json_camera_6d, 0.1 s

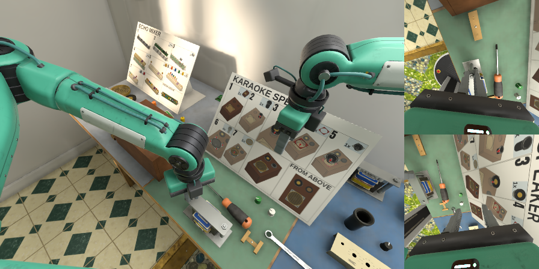R 207 19 485, 1 68 73, 69 -53 49, 50. L -28 166 531, 0 68 73, 93 -27 25, 12. Base. Camera 593, 0 -68 -73
{"right": {"position": [0.207, 0.019, 0.485], "rotation": [-0.725, -0.501, 0.472, 0.688, -0.535, 0.490], "gripper": 0.050}, "left": {"position": [-0.028, 0.166, 0.531], "rotation": [-0.369, -0.679, 0.634, 0.929, -0.273, 0.248], "gripper": 0.012}, "base": [0.000, 0.000, 0.000]}

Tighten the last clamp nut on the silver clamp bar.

{"right": {"position": [0.207, 0.019, 0.485], "rotation": [-0.725, -0.501, 0.472, 0.688, -0.535, 0.490], "gripper": 0.050}, "left": {"position": [-0.028, 0.166, 0.531], "rotation": [-0.073, -0.729, 0.681, 0.997, -0.055, 0.047], "gripper": 0.000}, "base": [0.000, 0.000, 0.000]}
